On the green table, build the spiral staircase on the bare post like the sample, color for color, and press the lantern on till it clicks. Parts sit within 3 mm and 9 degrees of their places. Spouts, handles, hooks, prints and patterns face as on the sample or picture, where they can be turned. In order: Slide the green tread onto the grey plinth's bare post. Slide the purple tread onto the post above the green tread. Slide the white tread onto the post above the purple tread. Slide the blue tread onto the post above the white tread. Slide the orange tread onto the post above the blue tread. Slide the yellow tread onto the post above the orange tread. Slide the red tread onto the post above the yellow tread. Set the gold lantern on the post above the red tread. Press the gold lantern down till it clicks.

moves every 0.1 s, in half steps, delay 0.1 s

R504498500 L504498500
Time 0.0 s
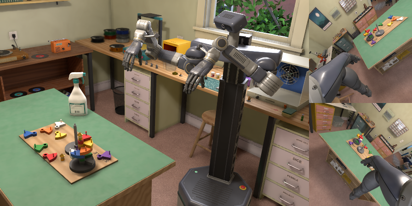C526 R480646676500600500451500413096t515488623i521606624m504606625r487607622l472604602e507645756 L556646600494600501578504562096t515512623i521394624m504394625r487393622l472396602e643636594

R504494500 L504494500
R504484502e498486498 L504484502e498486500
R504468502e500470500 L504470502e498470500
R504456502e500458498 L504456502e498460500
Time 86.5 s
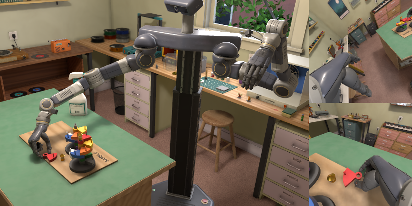C526 R380719561540587469438500421016t515525624i516569625m507543575r490540566l478539560e426656653 L604616546494600500564504577096t515512623i521394624m504394625r487393622l472396602e657633583

Rt500504500
Rt500504500i500496500
Rt500500499i499500500
Rt501507498i501492498m500500498r500500499l501500499
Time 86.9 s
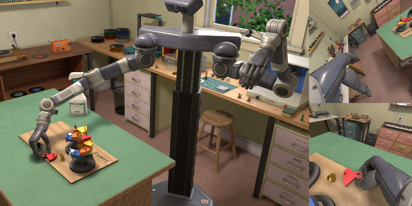C526 R380719561540587469438500421010t515529625i516566625m507543575r490540566l478539560e426657653 L604616546494600500564504577096t515512623i521394624m504394625r487393622l472396602e657633583

R502496500t501515495i502485495m500500497r500500497l501500497
R502488500t502521493i503480493
R502478502m500500497r500500497
R506464506500496500500m500500497r500500497l501500497
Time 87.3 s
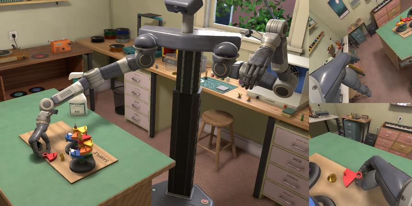C526 R380718561540587469438500421008t515531624i515564625m507543572r490540564l479539558e426656654 L604616546494600500564504577096t515512623i521394624m504394625r487393622l472396602e657633583

R510450507500490500500m500500497
R517434509498480500500m500500497r500500497
R527420514498470500500m500500497r500500497l500500498e485460509
R533412516500466500500
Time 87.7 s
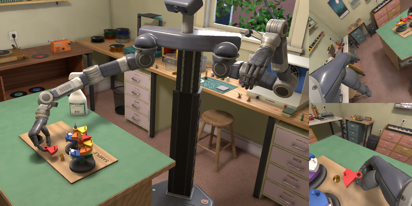C526 R381710562541587472443500418007t515531624i515564625m507543569r490540561l479539555e424652657 L604616546494600500564504577096t515512623i521394624m504394625r487393622l472396602e657633583

R533408516500466500500m500500497r500501497l500500498
R533410516500464500500
R533416516500464500500m500500497l500501498
R533434514500466498500
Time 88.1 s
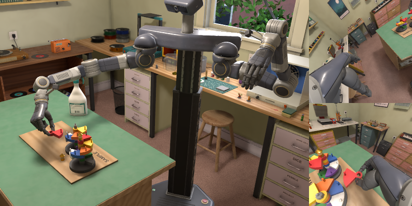C526 R389688566547587484469500405007t515531624i515564625m507544565r490540558l479539553e421643658 L604616546494600500564504577096t515512623i521394624m504394625r487393622l472396602e657633583

R533452514500466498500m500501498r500501499e495470480
R533470514500466498500
R533486516500466500500r499501499l500501499
R533496516500464500500
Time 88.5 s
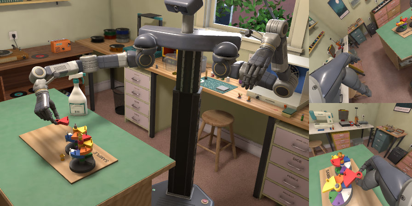C526 R396677569550587497494500400008t515531624i515564625m507544563r490541557l479540551e420637655 L604616546494600500564504577096t515512623i521394624m504394625r487393622l472396602e657633583

R533498516500464500500
R535498516500464500500t501519494i503481493r500502499l500501500
R535500516500466500500
R535500516500466500500
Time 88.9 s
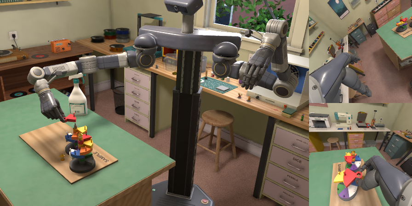C526 R403677573549587511522500402008t515531624i515564625m507545563r490542556l478541551e420636650 L604616546494600500564504577096t515512623i521394624m504394625r487393622l472396602e657633583

R535500516500466498500
R533500516502468498500e503494478
R529502514502472500500e501490482
R521508509500480500500
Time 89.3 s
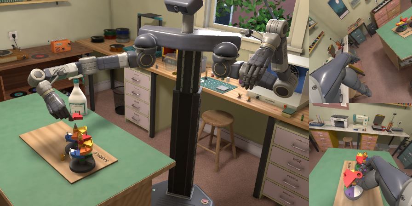C526 R411677577545586523546500411008t514531624i515564625m507545563r490543556l478542551e421636646 L604616546494600500564504577096t515512623i521394624m504394625r487393622l472396602e657633583

R512514507500488500500
R506514504
R504508502
R502504502
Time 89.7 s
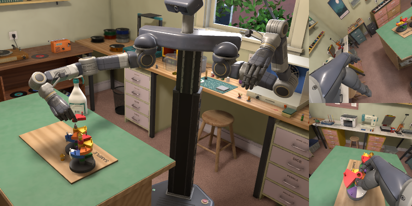C526 R413680578542586528555500416008t514531624i515564625m507545563r490543556l478542551e421637645 L604616546494600500564504577096t515512623i521394624m504394625r487393622l472396602e657633583

hold
hold
Rt503519494
hold
R500500502500504500500
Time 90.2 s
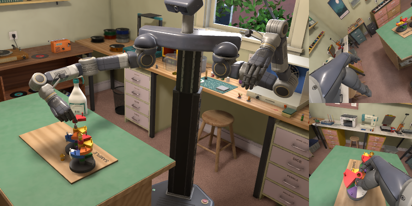C526 R413681578542586528555500416008t514531624i515564625m507545563r490543556l478542551e421637645 L604616546494600500564504577096t515512623i521394624m504394625r487393622l472396602e657633583

R500504504500508498500
R500510504500512498500
R500514504502512498500
R502518502502508498500
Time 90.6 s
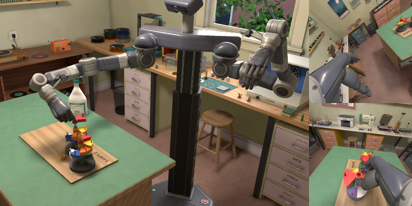C526 R413682578544586525550500413008t514531624i515564625m507545563r490543556l478542551e421638647 L604616546494600500564504577096t515512623i521394624m504394625r487393622l472396602e657633583

R502520502
R500516502
R500510502
R502504502
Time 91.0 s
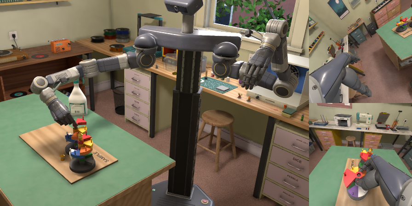C526 R413686578546585525547501412008t514531624i515564625m507545563r490543556l478542551e421641648 L604616546494600500564504577096t515512623i521394624m504394625r487393622l472396602e657633583

hold
hold
R502504502
R502510502
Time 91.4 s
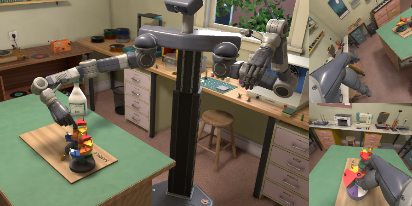C526 R413687578546585525547501412008t514531624i515564625m507545563r490543556l478542551e421641648 L604616546494600500564504577096t515512623i521394624m504394625r487393622l472396602e657633583

R502510502
R502506502t502514496i502486496
Rt501505499i501495499
R502500502t500499500i500501500
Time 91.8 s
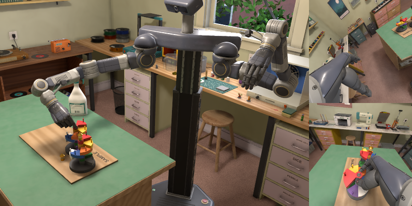C526 R413689578546585525547500412008t514531624i515564625m507545563r490543556l478542551e422642647 L604616546494600500564504577096t515512623i521394624m504394625r487393622l472396602e657633583

R502500502t500498500i500502500
Rt500497500i500503500
Rt500496500i500504500
Rt500492500i500506500m500499505r500498504l501498504
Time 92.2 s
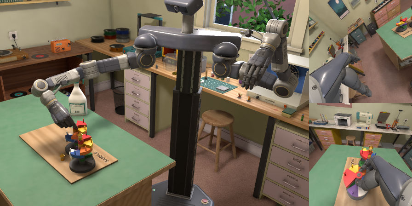C526 R413689578546585525547501412012t514529624i515567625m507545563r490543556l478542551e422642647 L604616546494600500564504577096t515512623i521394624m504394625r487393622l472396602e657633583

Rt501493500i500504500m500498507l500499503
Rm499498508r500498507l501498506
R500496502i500501500m499500506
R494486498m499501505r500500504l500499502
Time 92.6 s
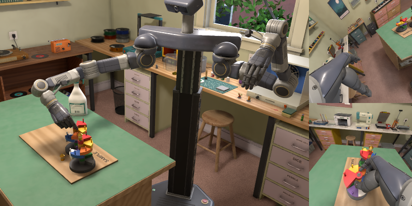C526 R413689578546585525547501412021t515521624i515572625m507543569r490541560l478540554e422642647 L604616546494600500564504577096t515512623i521394624m504394625r487393622l472396602e657633583

R486472493m500500502r500500502l500500502
R479454489m500501502r500500502
R473446486
R473454484498504500500r500500502l501500501
